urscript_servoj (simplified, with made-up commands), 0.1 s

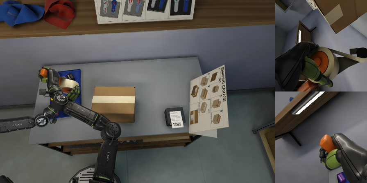R joints 80 11 -64 83 11 -42 129, 654 121 428, 42 89 -17, 89 -37 27, 0, tips 10 49 111, 20 36 96, 5 38 69, -11 33 67, -22 31 71. L joints 107 29 -122 106 -28 -42 46, 619 4 291, 100 -3 0, 3 100 -4, 96, tips 16 11 123, 22 -109 122, 4 -108 125, -13 -105 122, -28 -102 104. Torso joints 452. Base. Camera 135 -388 1237, 44 -1 -90, -2 -100 1
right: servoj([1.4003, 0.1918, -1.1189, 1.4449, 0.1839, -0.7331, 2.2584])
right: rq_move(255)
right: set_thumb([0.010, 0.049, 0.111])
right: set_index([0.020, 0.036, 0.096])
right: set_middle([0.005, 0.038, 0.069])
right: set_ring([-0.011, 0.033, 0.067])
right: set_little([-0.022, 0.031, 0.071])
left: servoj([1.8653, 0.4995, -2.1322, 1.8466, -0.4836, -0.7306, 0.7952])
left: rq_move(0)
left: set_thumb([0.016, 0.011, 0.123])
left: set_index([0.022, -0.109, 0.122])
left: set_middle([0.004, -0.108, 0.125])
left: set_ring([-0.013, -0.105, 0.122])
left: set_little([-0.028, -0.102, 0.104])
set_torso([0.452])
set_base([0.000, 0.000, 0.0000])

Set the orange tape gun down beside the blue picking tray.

right: servoj([1.4061, 0.1914, -1.1215, 1.4470, 0.1954, -0.7470, 2.2543])
right: rq_move(108)
right: set_thumb([0.014, -0.007, 0.124])
right: set_index([0.022, 0.093, 0.126])
right: set_middle([0.004, 0.096, 0.123])
right: set_ring([-0.012, 0.096, 0.121])
right: set_little([-0.026, 0.090, 0.109])
left: servoj([1.8645, 0.5003, -2.1299, 1.8456, -0.4866, -0.7296, 0.7975])
left: rq_move(17)
left: set_thumb([0.015, -0.028, 0.127])
left: set_index([0.020, -0.090, 0.127])
left: set_middle([0.005, -0.092, 0.126])
left: set_ring([-0.012, -0.097, 0.123])
left: set_little([-0.028, -0.105, 0.102])
set_base([0.000, 0.000, 0.0004])
